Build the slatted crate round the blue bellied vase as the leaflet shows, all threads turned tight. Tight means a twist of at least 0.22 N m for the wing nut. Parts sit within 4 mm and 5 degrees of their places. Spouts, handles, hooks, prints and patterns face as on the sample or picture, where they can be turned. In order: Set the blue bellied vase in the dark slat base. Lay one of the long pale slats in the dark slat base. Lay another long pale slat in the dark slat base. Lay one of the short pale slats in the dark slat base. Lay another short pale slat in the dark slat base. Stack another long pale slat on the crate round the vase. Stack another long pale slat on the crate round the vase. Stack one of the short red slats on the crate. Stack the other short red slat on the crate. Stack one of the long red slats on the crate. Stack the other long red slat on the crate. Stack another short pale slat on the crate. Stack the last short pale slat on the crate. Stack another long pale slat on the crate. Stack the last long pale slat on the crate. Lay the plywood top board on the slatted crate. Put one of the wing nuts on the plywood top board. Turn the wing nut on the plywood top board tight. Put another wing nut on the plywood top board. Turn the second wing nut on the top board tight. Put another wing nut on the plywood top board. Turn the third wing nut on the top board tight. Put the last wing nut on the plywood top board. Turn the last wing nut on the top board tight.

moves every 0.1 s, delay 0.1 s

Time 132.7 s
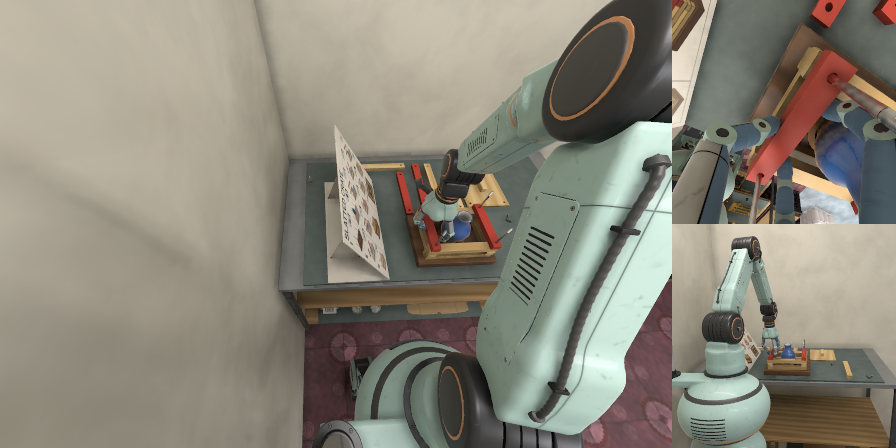C558 R571659347502600501600498505056t500487646i540525647m459525647e561525297

Ri507504500m493504500
Rt500495500i507504500m493504500
Rt500496501i504502500m496502500
Ri503500499m498500499
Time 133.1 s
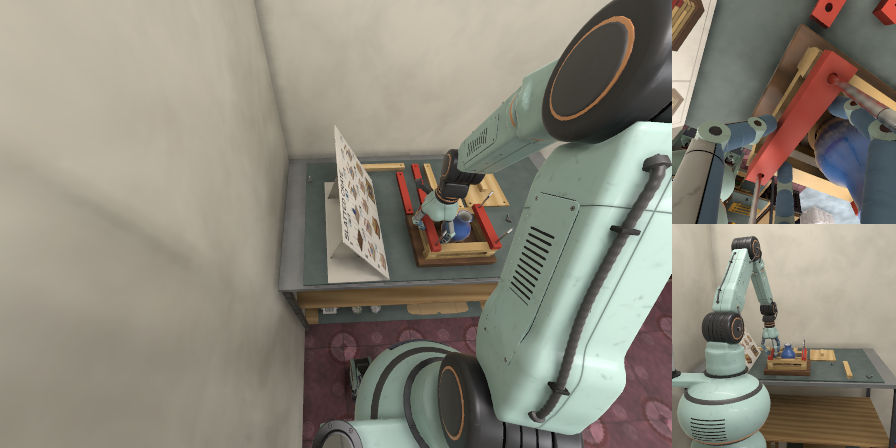C558 R571659347502600501600498505070t500483645i547529647m452529647e560525297

hold
Rt500499501
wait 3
R500487500
R500473500
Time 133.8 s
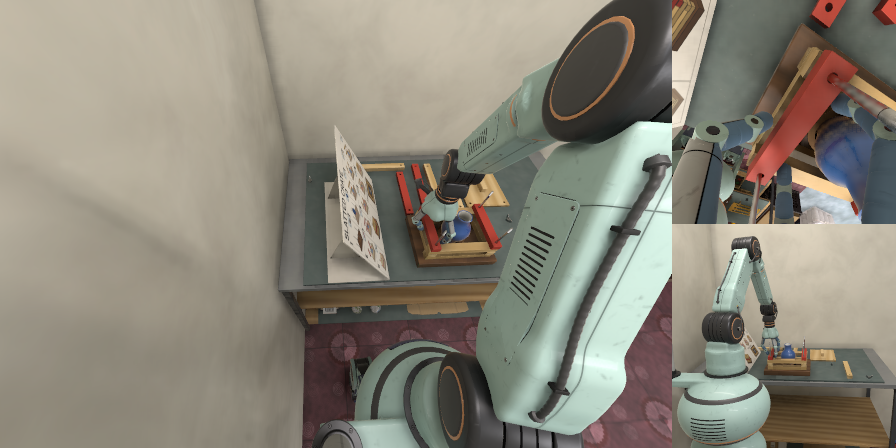C558 R571659347502600501600498505075t500479647i550529646m450529646e561525297

R500462499
R499456500
R499450501
R500445504
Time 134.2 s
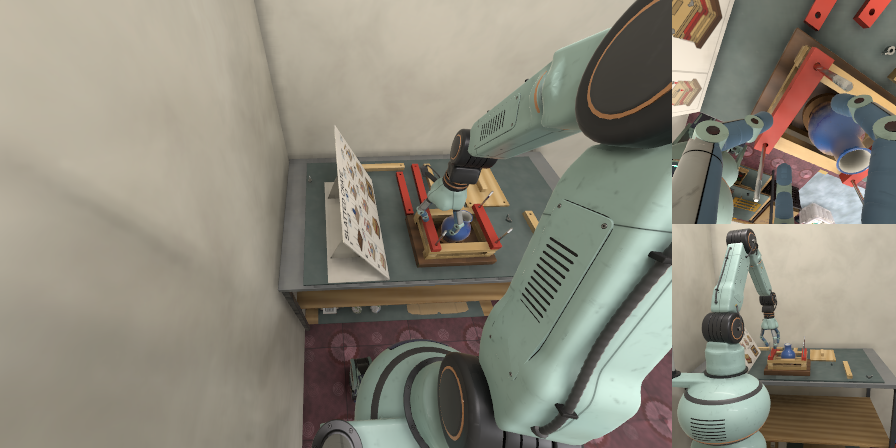C558 R571644347502600501600498505075t500479647i550529646m450529646e559518287

R499443509
R498447518
R496465534
R495488547
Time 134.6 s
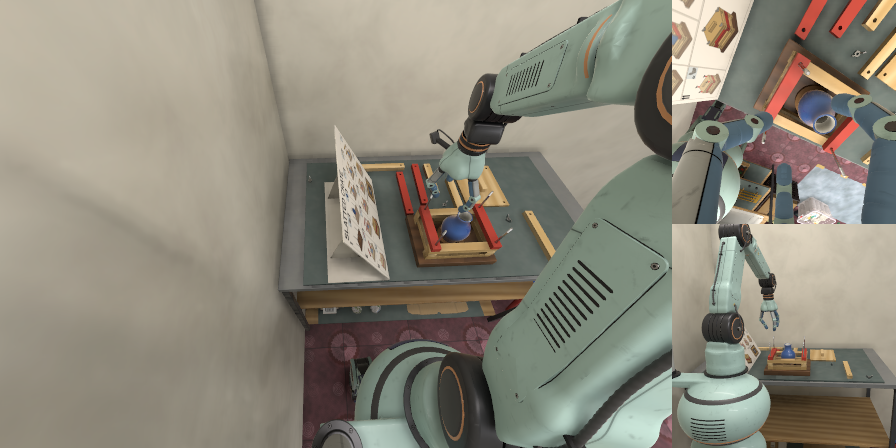C558 R570619352502600501600498505075t500479647i550529646m450529646e557513277

R495512552
R495531549500500501500
R495541544
R496546541
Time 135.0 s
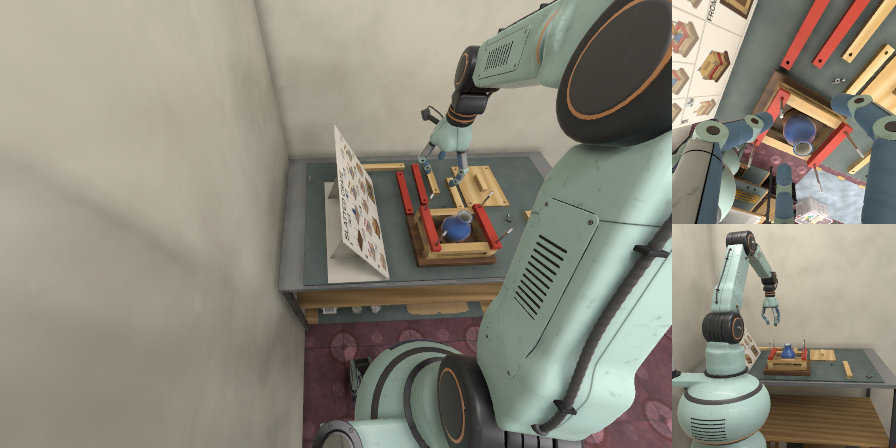C558 R568622372502600500600498506075t500479647i550529646m450529646e557522293

R496547537
R496550535501500501500
R496553533
R497553530
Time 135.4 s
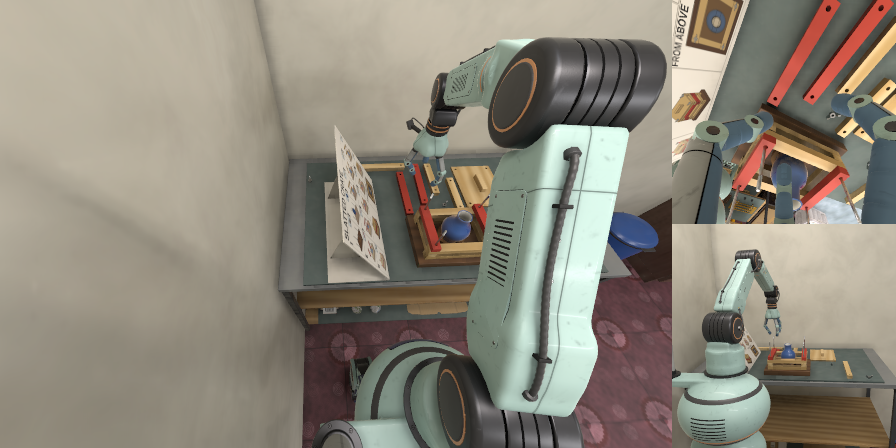C558 R566642389501600500600499505075t500479647i550529646m450529646e558539312

R497551527501500500500
R498549523
R499542516
R499532508
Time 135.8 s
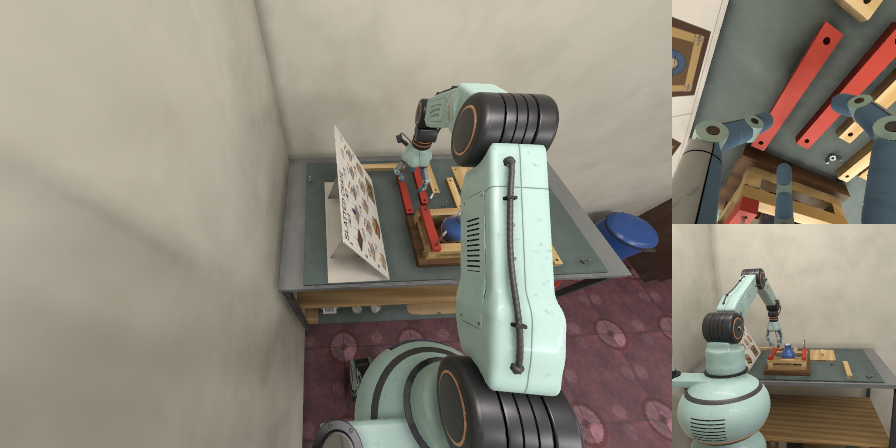C558 R565664401500600499600500505075t500479647i550529646m450529646e559559325

R499517503
hold
hold
hold
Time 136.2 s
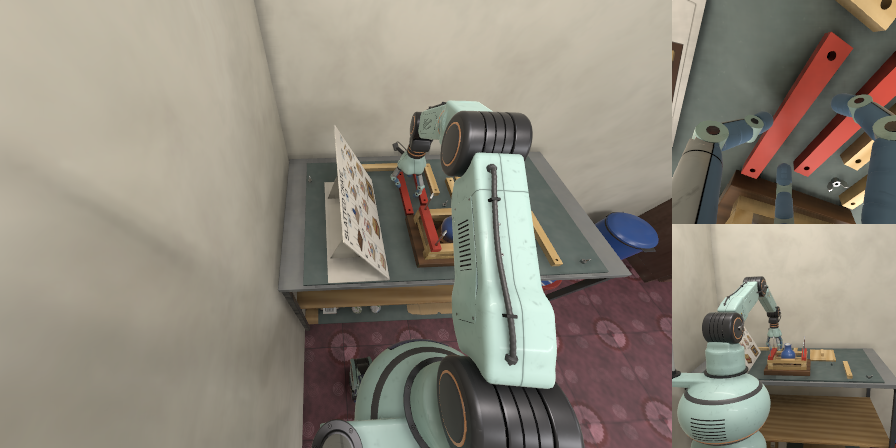C558 R565673403500600500600500505075t500479647i550529646m450529646e559566328

R501508500
R501516500
R501517501
R501514500
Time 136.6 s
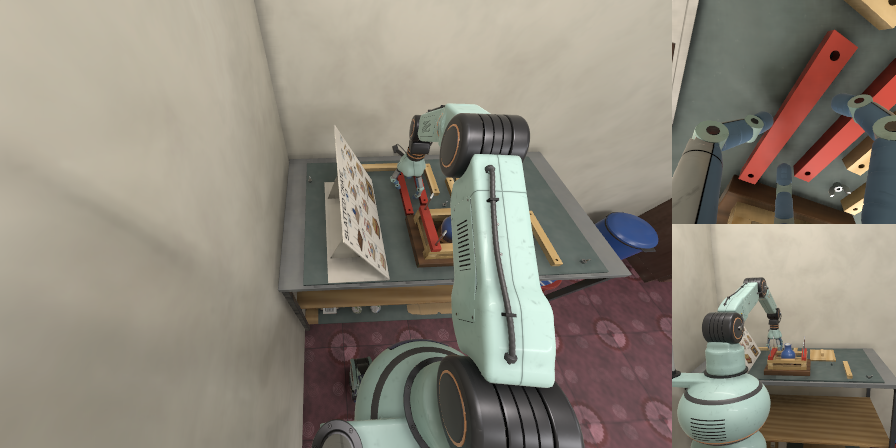C558 R565676403500600500600500505075t500479647i550529646m450529646e559568329

R500509500
hold
hold
hold
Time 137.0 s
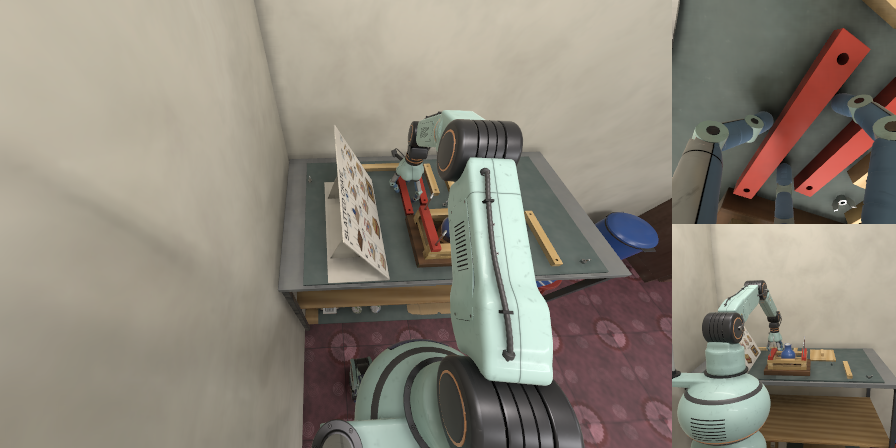C558 R565680403500600500600500505075t500479647i550529646m450529646e559571330

Rt500505500i493496500m507496500
Rt500508498
Rt500508497i493496500
Rt500509497i495497501m505497501
Rt500508498i495497501m505497501
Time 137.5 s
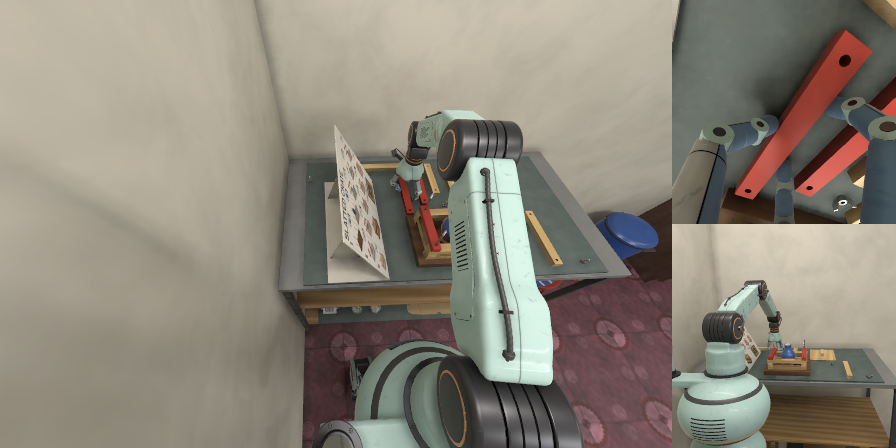C558 R565680403500600500600500505061t500486645i544526646m456526646e559571329

Rt500506499i495496501
Ri496496500m505495500
Ri498495500m503495500
Ri499496500m502495500
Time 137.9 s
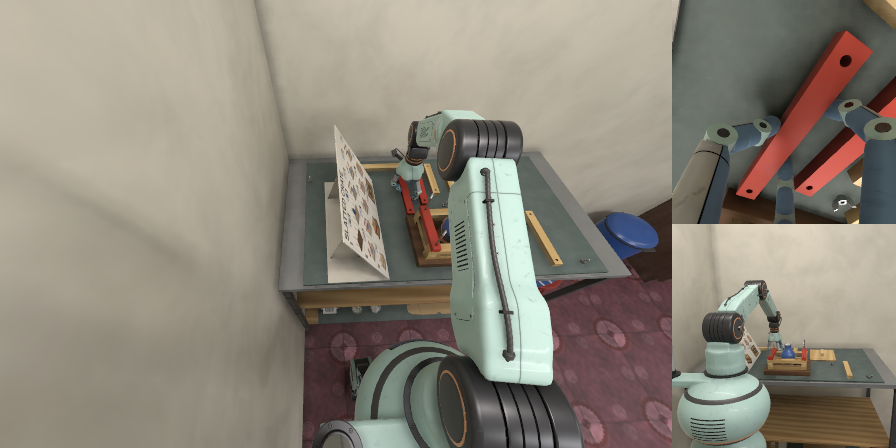C558 R565680403500600500600500505057t500488646i542526647m459526647e559571329

Ri500496500m501496500
Rm500496500
hold
R500498500
R500489500
R500477499500499501500
R501464498500491500500
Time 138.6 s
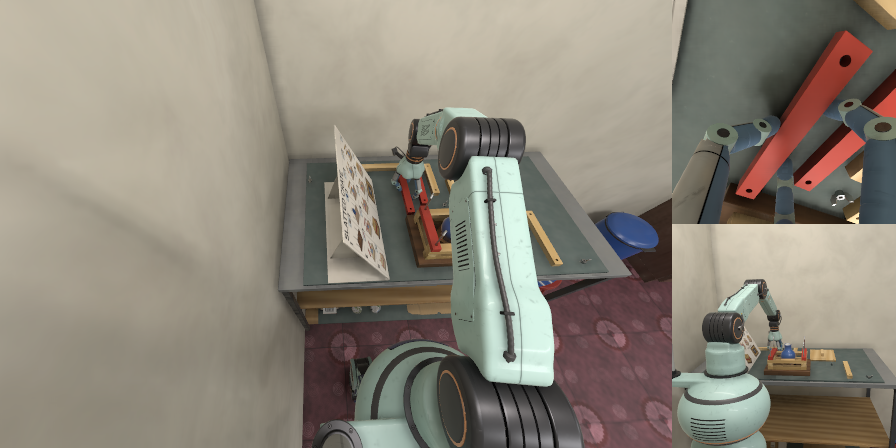C558 R565677403500600500600500506058t500487646i542525647m458526647e559569329

R502455495500482500500
R504450489499472500500
R507448483499465499500
R509450477500462499500
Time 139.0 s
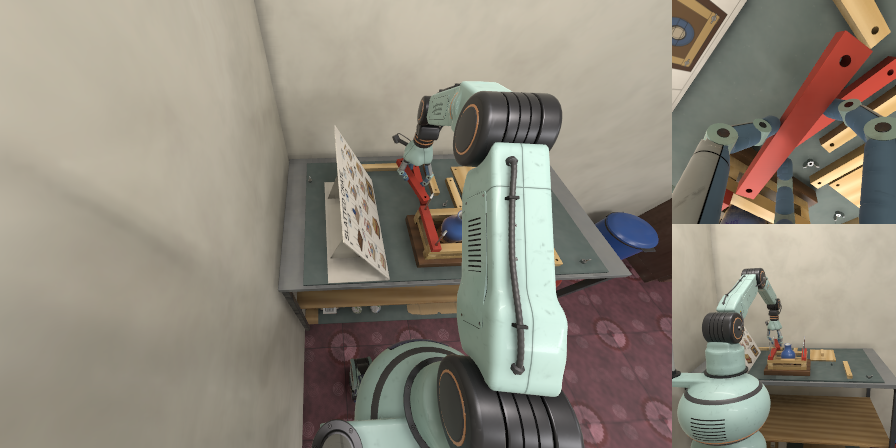C558 R566657400500600500593500538058t500487646i542525647m458525647e559556323

R510456472500461500500
R512461468499460500500
R514465464499460500500
R516469458500460500500
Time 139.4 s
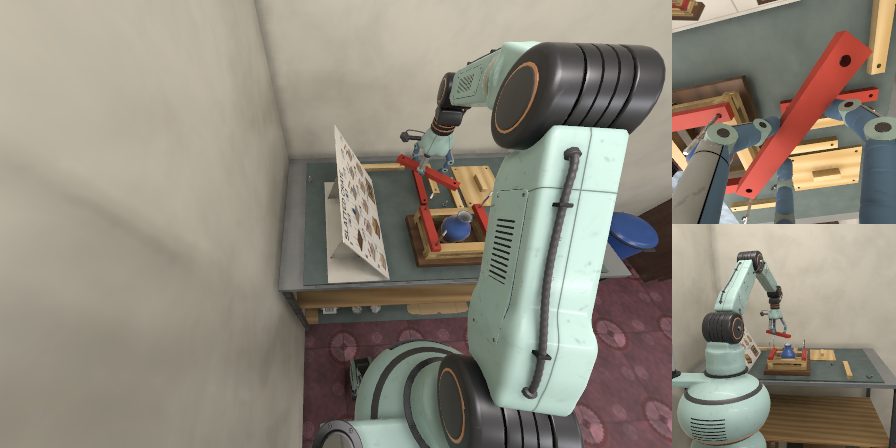C558 R571638387500600501556499583058t500487646i542525647m458525647e560538311

R518472453500461500500
R519477449499466500500
R520482447499472499500
R520488445499484499500
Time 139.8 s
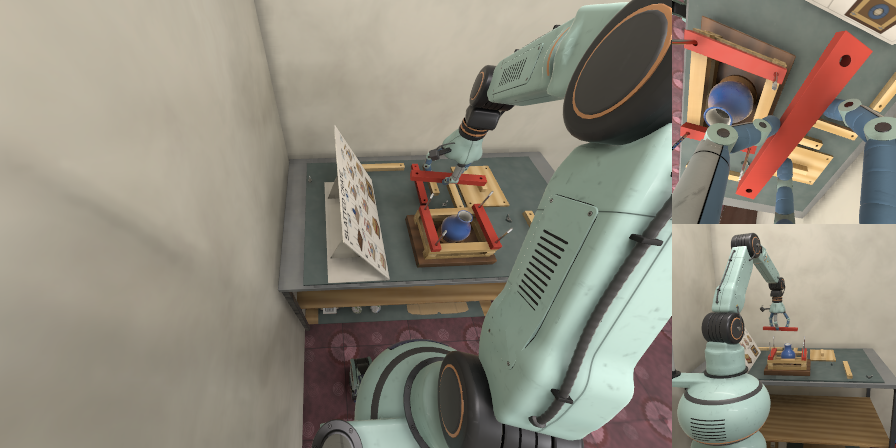C558 R579627366499600502504498600058t500487646i542525647m458525647e562523294

R520494445499495500500
R520502447
R519509452499500500500
R513515467
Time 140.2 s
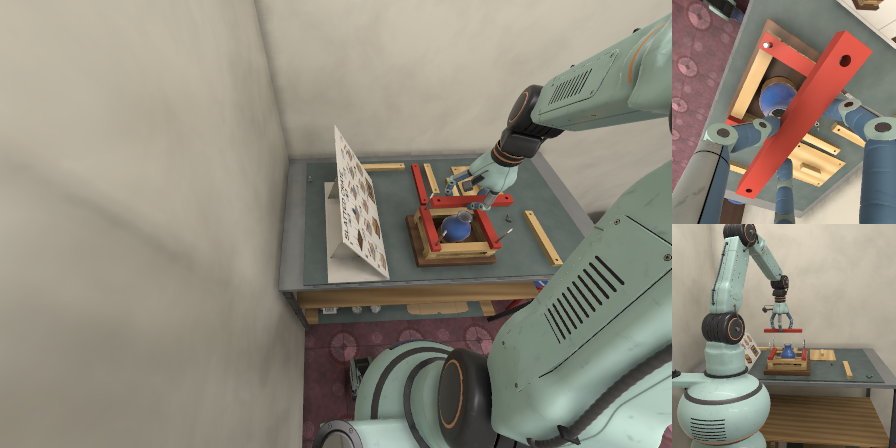C558 R587625343499600502495498600058t500487646i542525647m458525647e562513277

R507518482
R503512492
R501504498
R500500500
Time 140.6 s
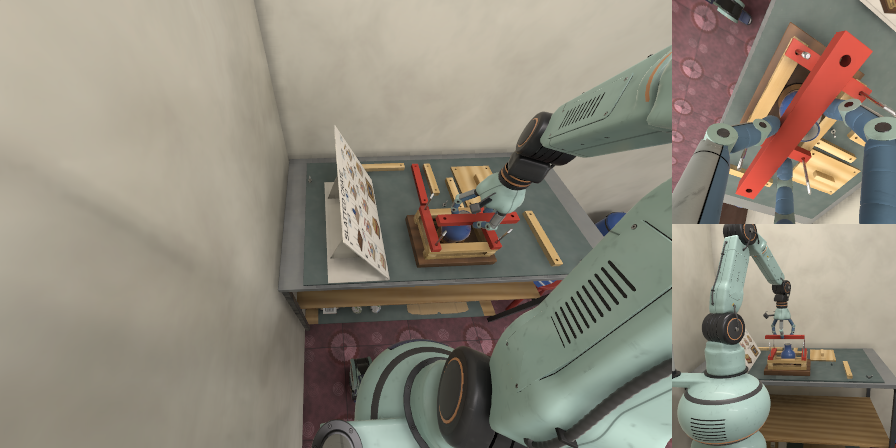C558 R590631335499600501495499600058t500487646i542525647m458525647e563512273

hold
R500500499
R503501495
R506503491
R507504489
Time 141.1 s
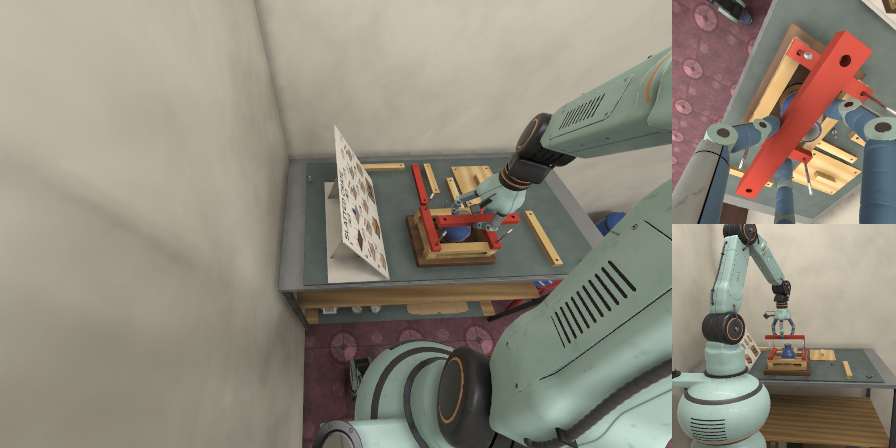C558 R591631334499600501495499600058t500487646i542525647m458525647e563512273

R506504489500500499500
R503504494
R501506498
R500507500499500500500
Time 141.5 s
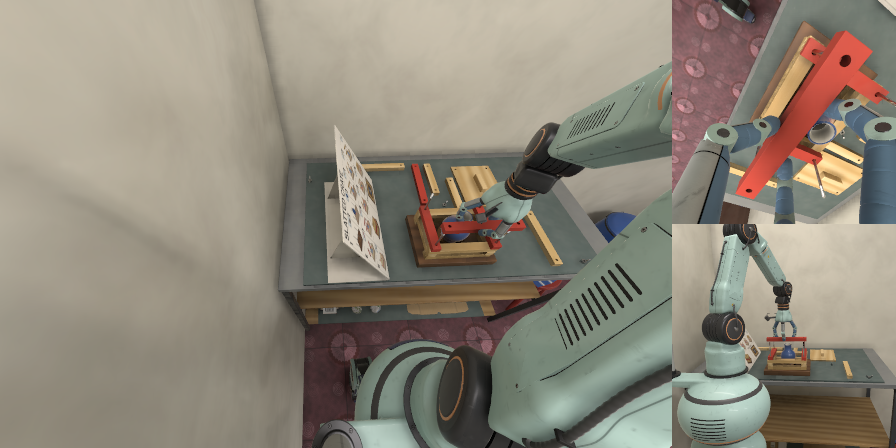C558 R593633330500600501495499600058t500487646i542525647m458525647e564512272

R500507500
R500507500
R500507500
R500505500
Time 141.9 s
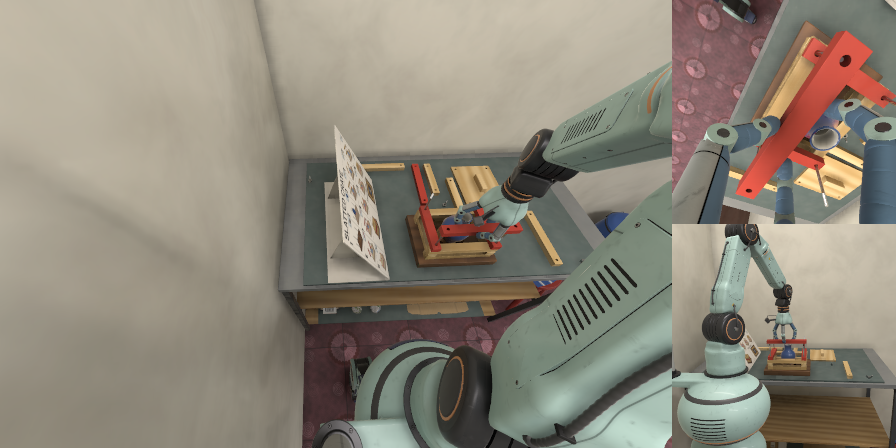C558 R593636330500600501495499600058t500487646i542525647m458525647e565513274

hold
hold
hold
R500512500
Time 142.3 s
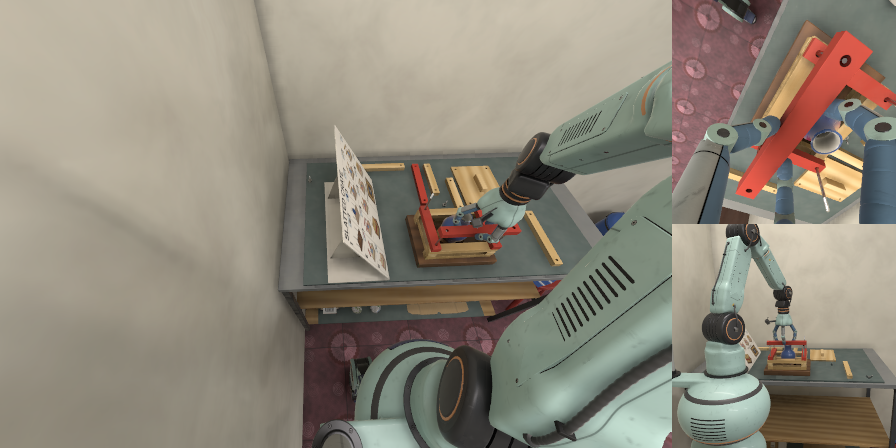C558 R593637330500600501495499600058t500487646i542525647m458525647e565513275

R500525500
R500531500501499500500
R500530500
R500524500
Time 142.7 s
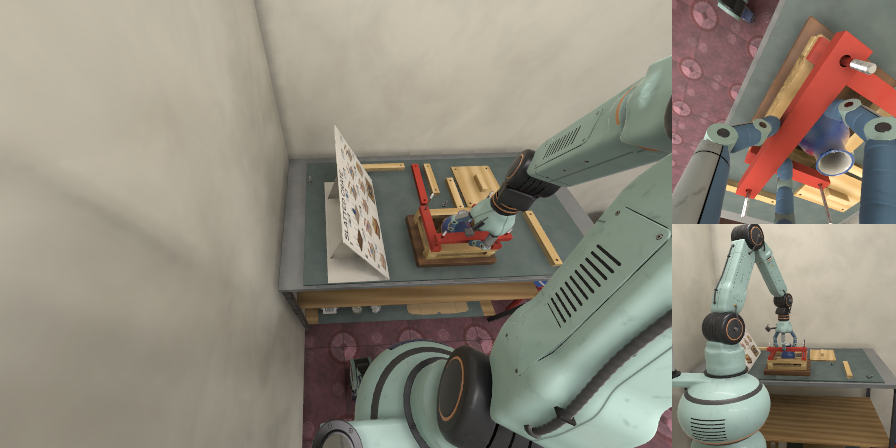C558 R593648330500600501494499600058t500487646i542526647m458525647e568516281

R500517499
R500509499
hold
hold
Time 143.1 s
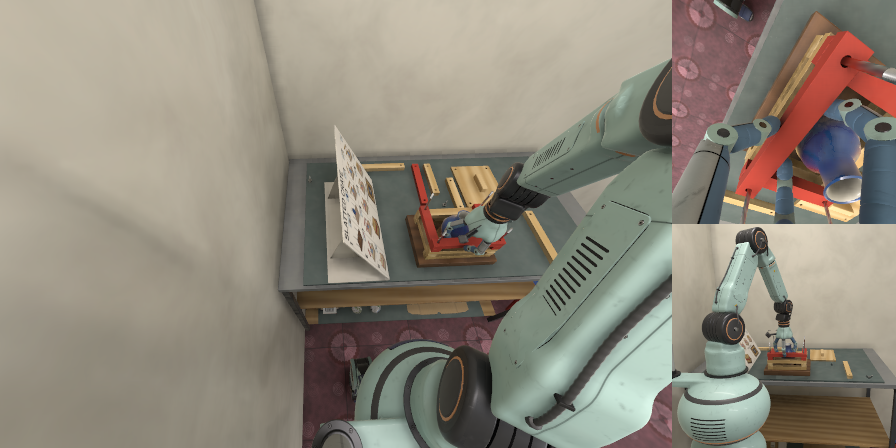C558 R593654330500600502494498600058t500487646i542526647m458525647e570519286

Rt500496499i507504500m493504500
hold
Ri508504500m493504500
Rt500495500i506503500m494503500
Rt500495501i503501499m497501499
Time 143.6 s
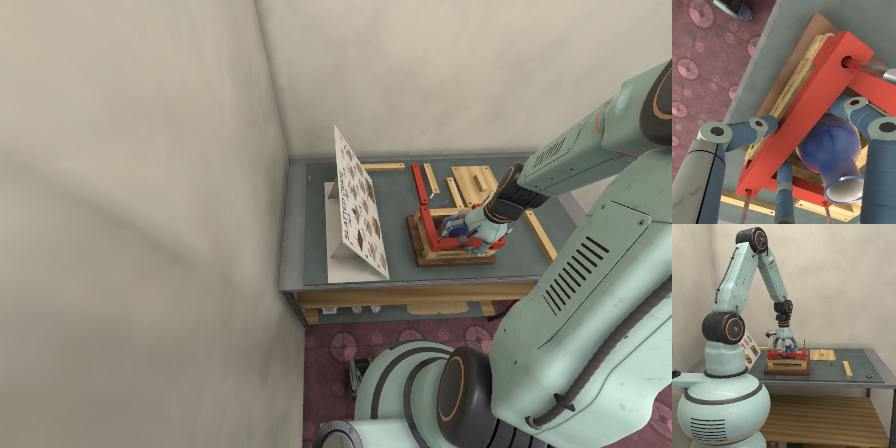C558 R593654330500600502494498600069t500484645i548529648m452529647e570519286

Ri501499499m499500499
Rt500498501i499499499
hold
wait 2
R500487500
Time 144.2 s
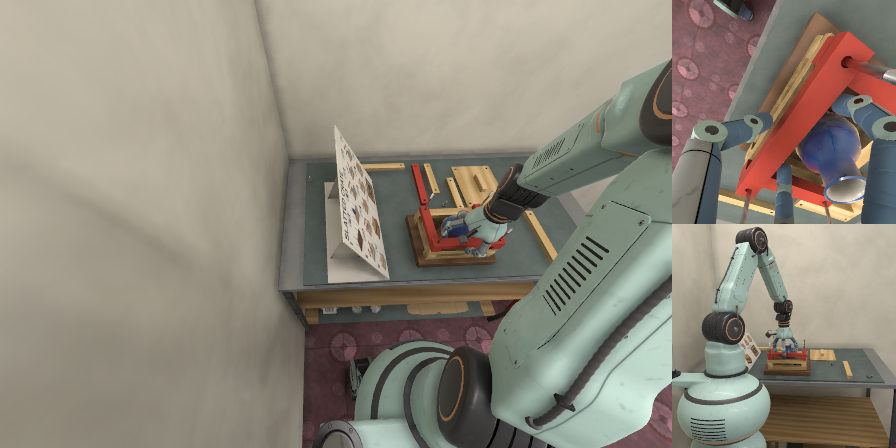C558 R593654330500600502494498600075t500479646i550529647m450529647e570519286

R500473501
R500463503500502500500
R499461508500505500500
R496471528500511500500
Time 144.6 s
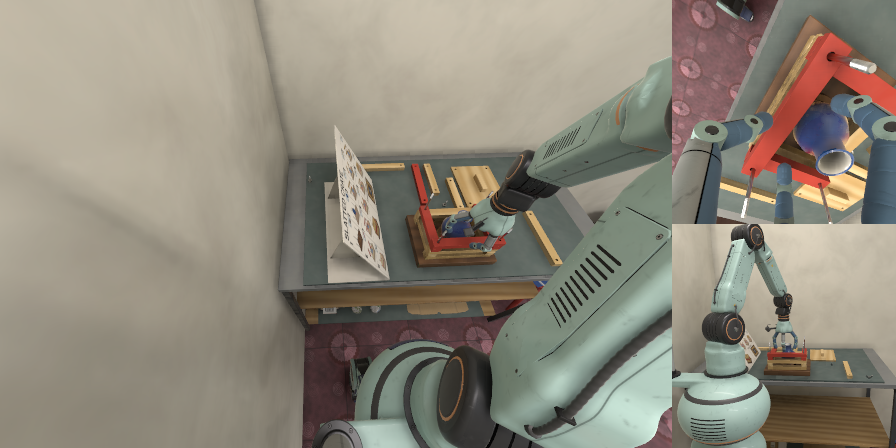C558 R593644331500600502495498600075t500479646i550529647m450529647e567515279

R493486548499518500500
R492499559499523501500
R492506560500527501500
R492511558501530500500
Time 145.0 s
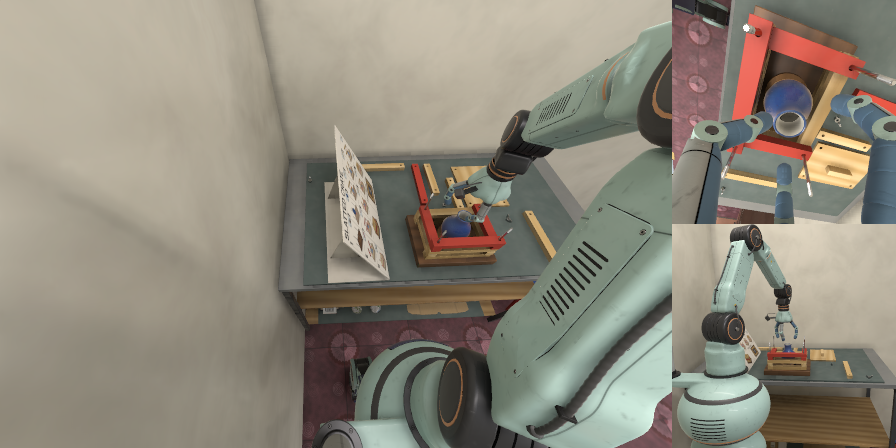C558 R591636349500600500520499598075t500479646i550529647m450529647e566518286

R492514557501532500500
R492517557501533500500
R493519557501534500500
R493522556501534501500
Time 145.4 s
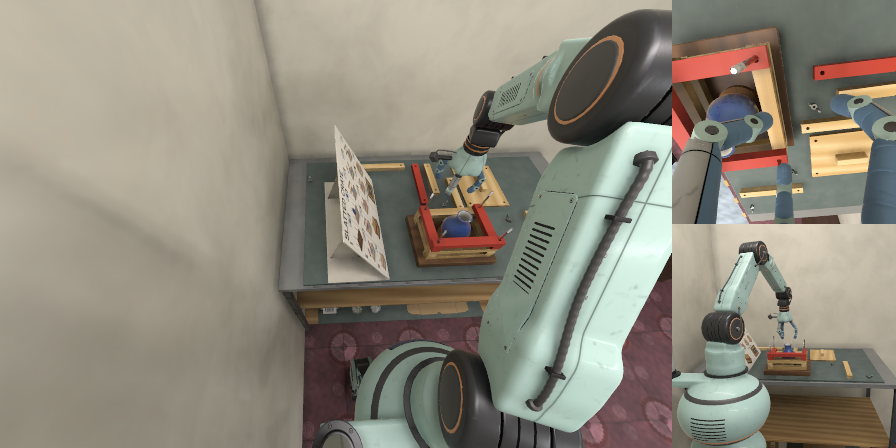C558 R587642374501600500563500577075t500479646i550529647m450529647e567532304

R493525554501533501500
R493530553501532500500
R494532550501529500500
R494537545501526500500
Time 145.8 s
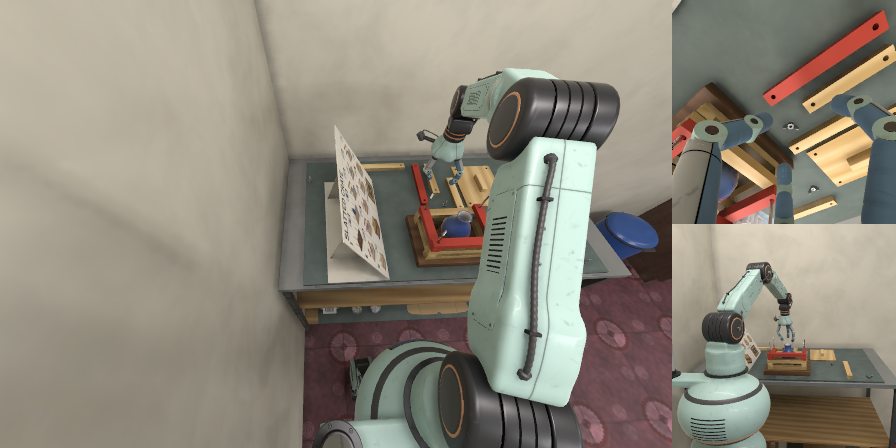C558 R584652398500600499593500538075t500479646i550529647m450529647e568553321

R496539537501521500500
R497536524501515500500
R498530513502510500500
R500517505502505500500
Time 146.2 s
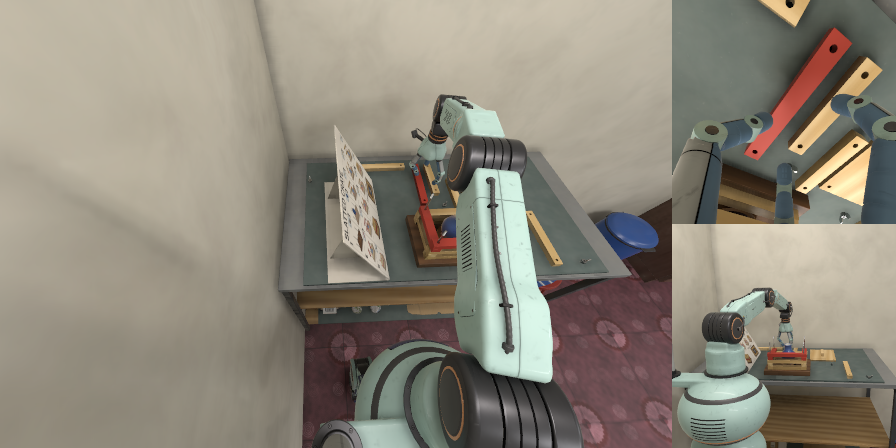C558 R581668413500600498600500506075t500479646i550529647m450529647e567582331

hold
hold
hold
R500508501
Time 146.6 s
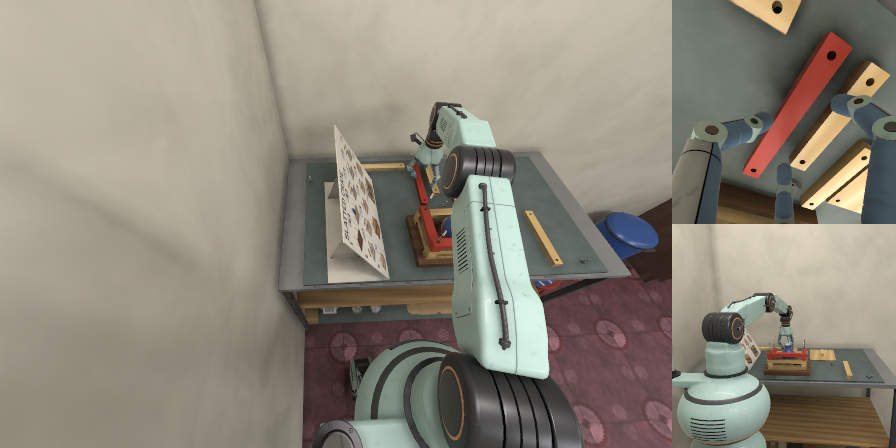C558 R581672415500600500600500501075t500479646i550529647m450529647e567586332

R501516501
R501519500
R500515500
R500509500
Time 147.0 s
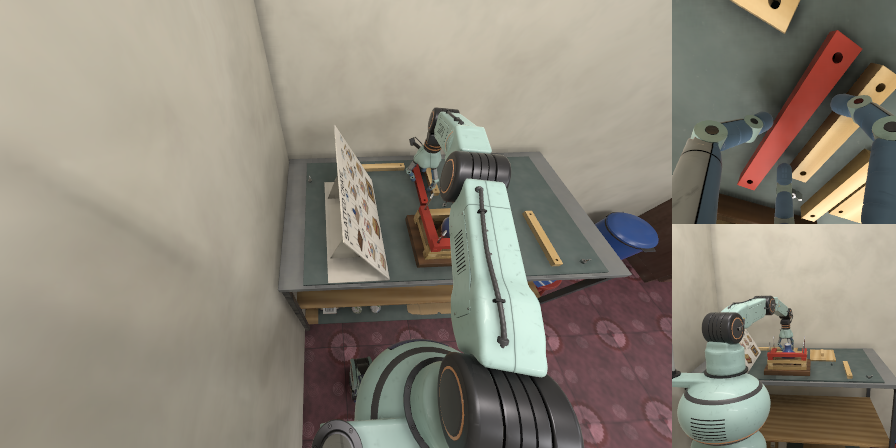C558 R582678415500600500600500501075t500479646i550529647m450529647e568590332

hold
hold
hold
Rt500505500i493495500m507495500
Rt500507499
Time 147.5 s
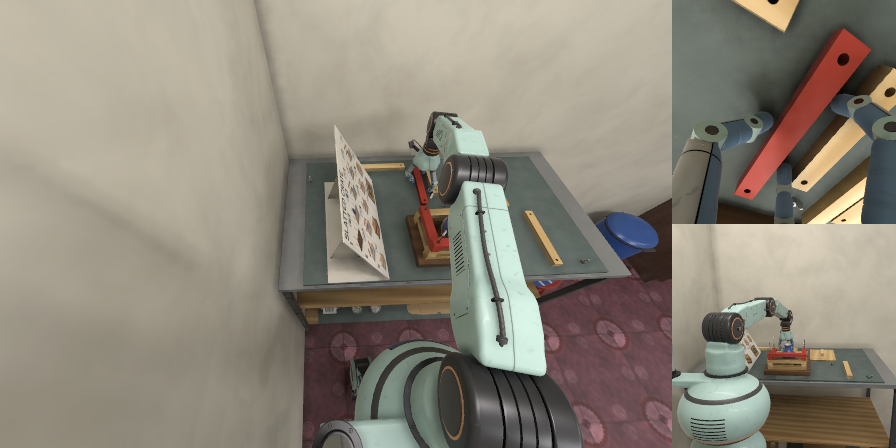C558 R582680415500600500600500501075t500479646i550529647m450529647e568592333

Rt500507498i493496500m507496500
Rt500508497i494497500m506497500
Rt500508498i495497501m505497501
Rt500506499i495496500m505496500
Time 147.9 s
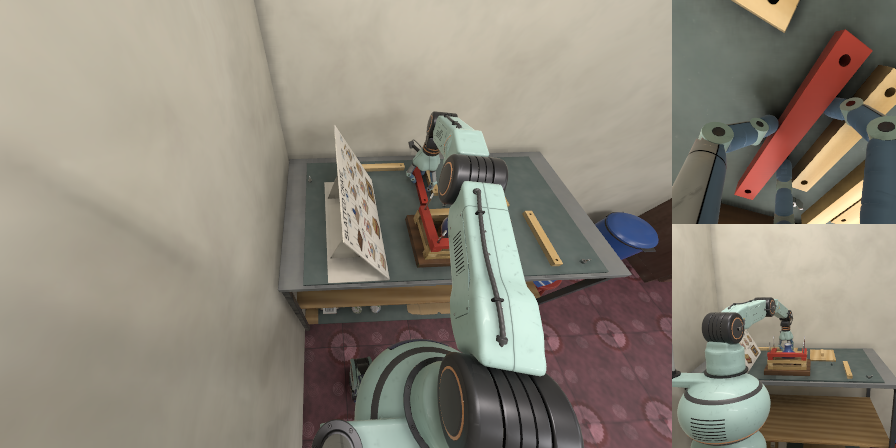C558 R582680415500600500600500501060t500486645i543525647m457525647e568592333

hold
Ri498496500m503496500
Rm501496500
Ri499496500
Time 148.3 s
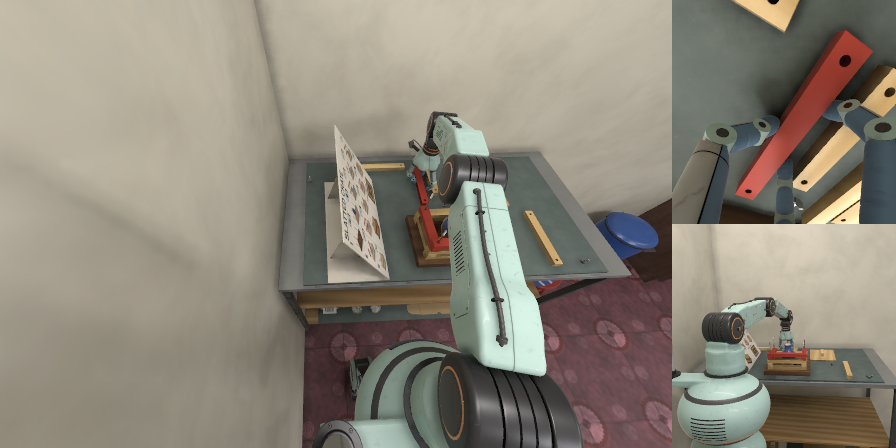C558 R582680415500600500600500501057t500487646i541525647m459525647e568592333

Ri500496500m500497500
hold
R500498500
R500489500
R500476500500502500500
R501464497500508500500
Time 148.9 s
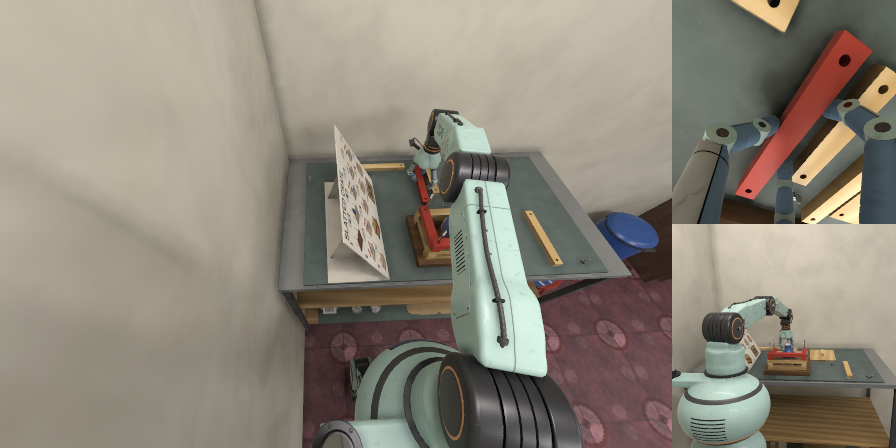C558 R582677415500600500600500501057t500487646i541525647m459525647e568590332

R502454492500515500500
R505447484500524500500
R508446475499530500500
R511449468499535500500
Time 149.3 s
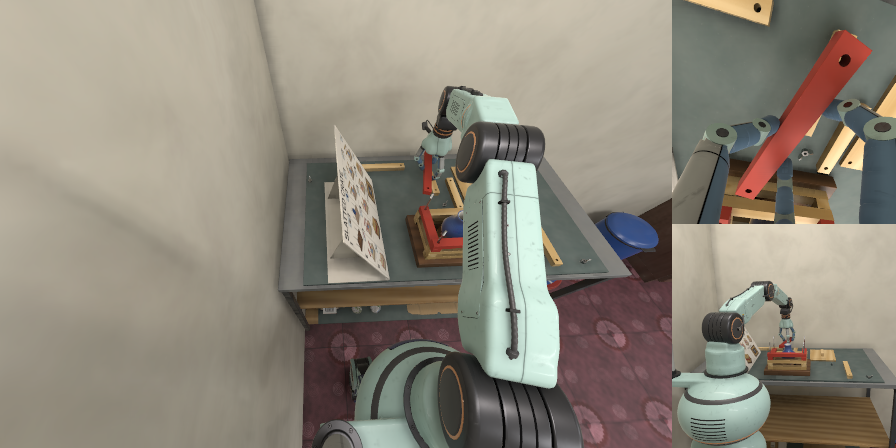C558 R583656410500600501596500473057t500487646i541525647m459525647e568572329

R513452462499538500500
R515459457499538500500
R517462452499540500500
R518468449499539500500
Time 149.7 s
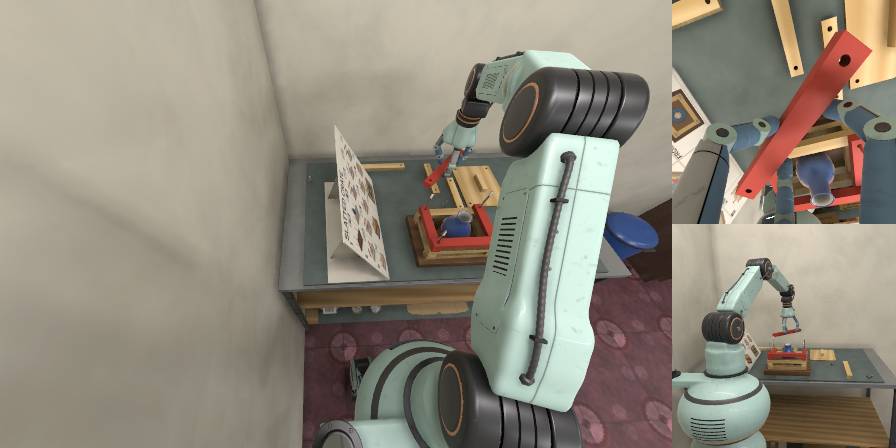C558 R589636393501600500567500425057t500487646i541525647m459525647e569546316

R518475447499537500500
R517484447499531500500
R517493451499526500500
R513506465499518500500
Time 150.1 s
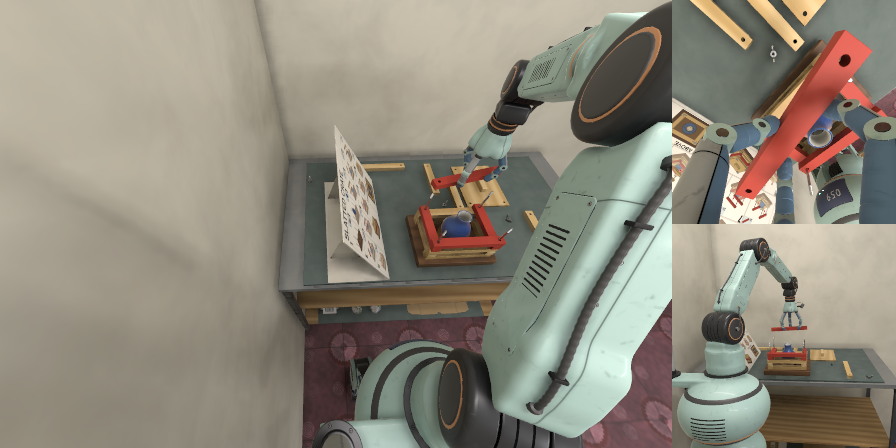C558 R597627370501600500521500402057t500487646i541525647m459525647e570527298

R508515478499512500500
R503512491
hold
hold
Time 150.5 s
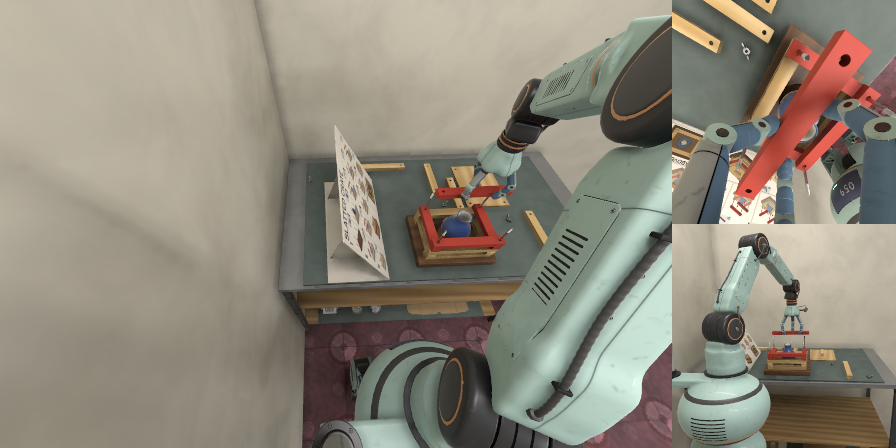C558 R600631361500600499506499400057t500487646i541525647m459525647e570524293

R500500500
R500500501
R497502505
R494503509
R493503510
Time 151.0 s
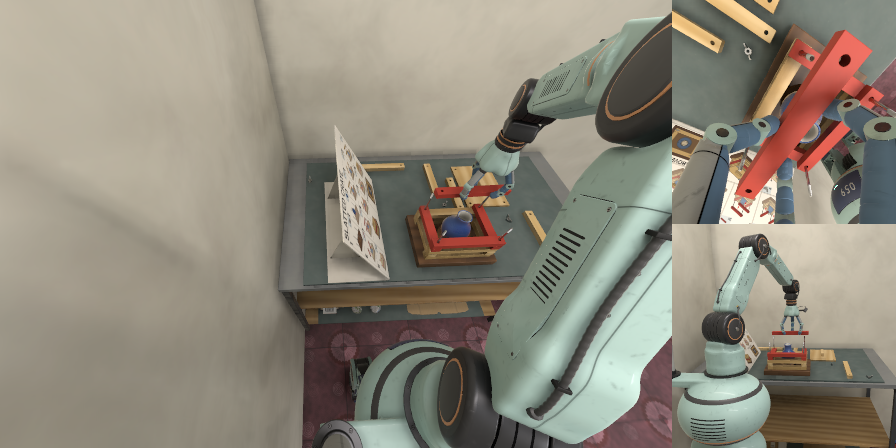C558 R599632363501600499506499400057t500487646i541525647m459525647e570524294

R493504510
R495505506
R498505502500501501500
R500506500
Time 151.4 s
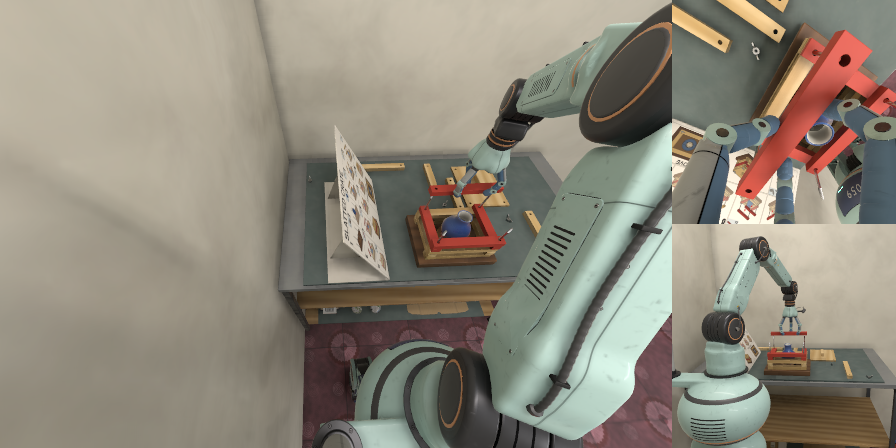C558 R596633366501600499506499400057t500487646i541525647m459525647e570526296

R501507500
R500508500
R500508500
hold
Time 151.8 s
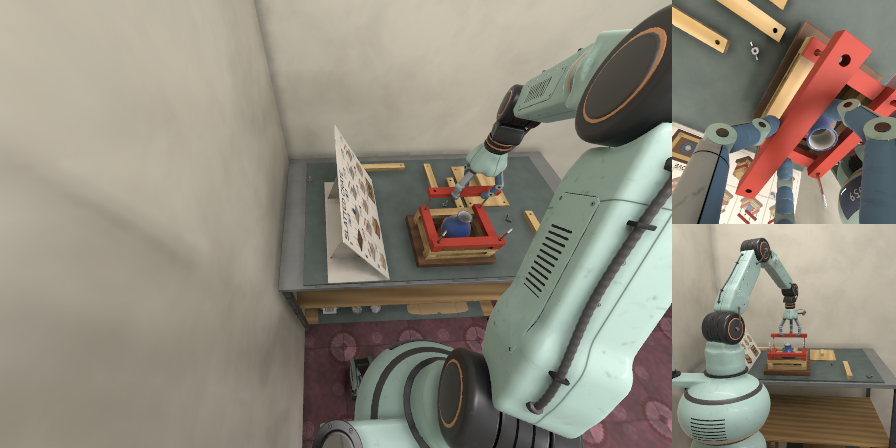C558 R596637366500600499506499400057t500487646i541525647m459525647e571527298

hold
hold
R500513500
R500526500
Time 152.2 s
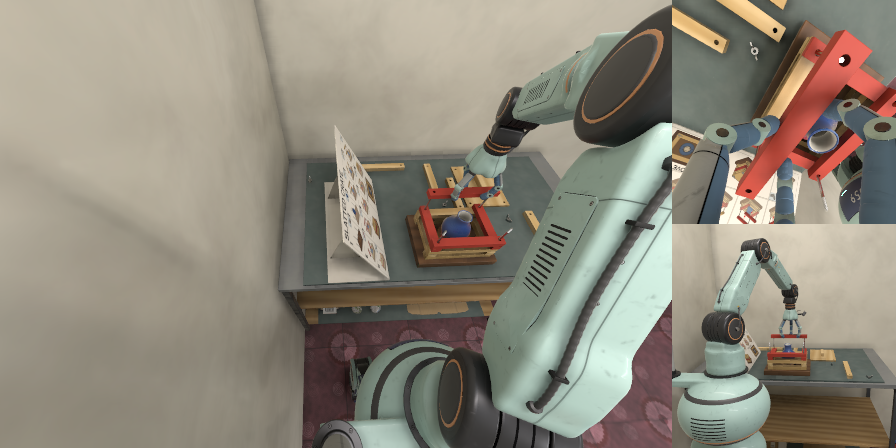C558 R597638366500600499506499400057t500487646i541525647m459525647e571528298

R500531501
R500530501500500499500
R500524500
R500517499
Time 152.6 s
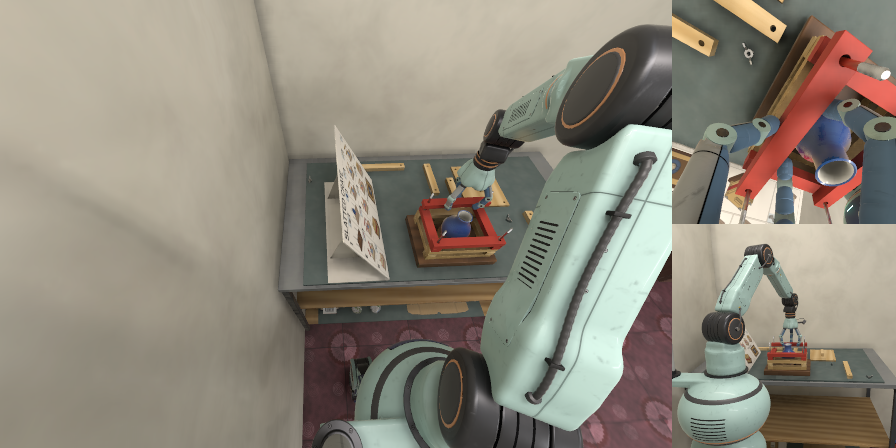C558 R596651366500600499506499400057t500487646i541525647m459525647e572533303

R500508499
hold
R500500500
hold
Rt500496500i507504500m493504500
Rt500496499
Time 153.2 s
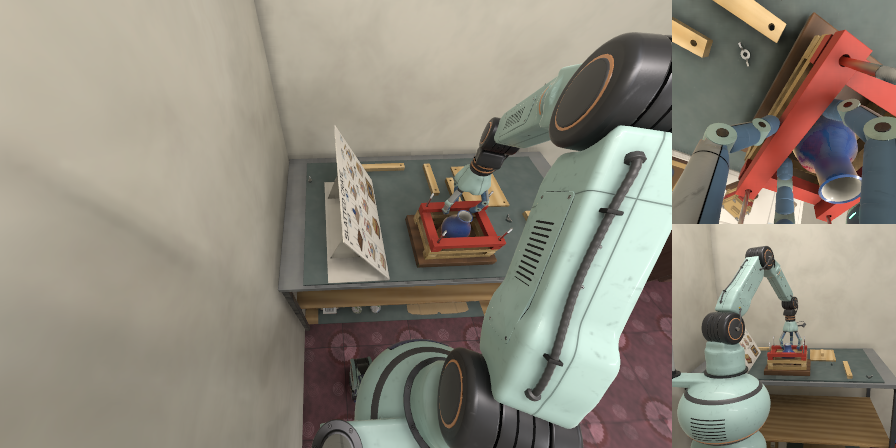C558 R597654366501600499506499400057t500487646i541525647m459525647e573535305

Ri507504500m493504500
Rt500495500i507504500m493504500
Rt500496501i504502500m496501500
Ri502500499m498500499
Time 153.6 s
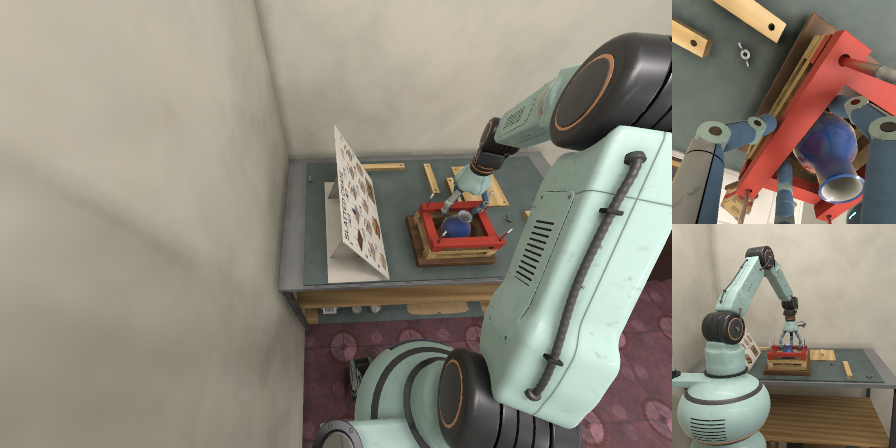C558 R597654366501600499506499400071t500482645i549529647m451529647e573535305

hold
hold
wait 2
R500487500
R500472500500499500500
